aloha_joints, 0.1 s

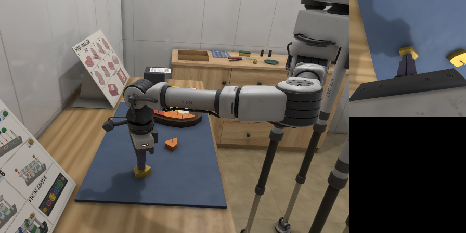R joints -44 94 97 89 85 83 140, 802 -3 45, 0 0 -100, -8 -100 0, 1. Torso joints 644. Base. Camera 967 584 531, -36 -80 -47, -92 39 5
[-0.768, 1.649, 1.691, 1.555, 1.484, 1.452, 2.441, 0.01, 0.644, 0.000, 0.000, 0.000]

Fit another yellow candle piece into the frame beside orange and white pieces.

[-0.770, 1.660, 1.681, 1.556, 1.474, 1.461, 2.442, 0.00, 0.644, 0.000, 0.000, 0.000]
